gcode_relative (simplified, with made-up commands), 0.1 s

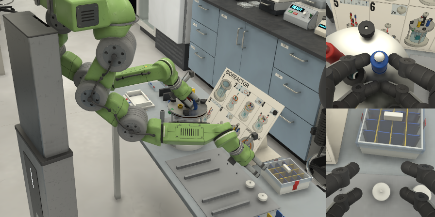R 532 -427 105, 66 -6 -75, -10 -100 0, 50, tips 19 -33 147, 18 33 147, -18 33 146, -18 -33 147. L 526 -55 202, 63 -2 -77, -4 -100 -1, 19, tips 19 16 147, 18 -19 147, -18 -7 143, -18 7 143. Base. Camera -481 -1223 1033, 51 71 -49, 82 -57 3

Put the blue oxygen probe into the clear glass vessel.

T1 G91 G1 X-0.4 Y0.0 Z0.2 A0.0 B0.0 C0.0 S49.8
T2 G91 G1 X-0.2 Y0.2 Z2.3 A0.0 B0.0 C0.0 S24.4
T2 M100 (thumb) 0.1 2.6 0.0
T2 M100 (index) 0.0 -2.9 0.0
T2 M100 (middle) 0.0 -4.9 1.0
T2 M100 (ring) 0.0 4.9 1.0
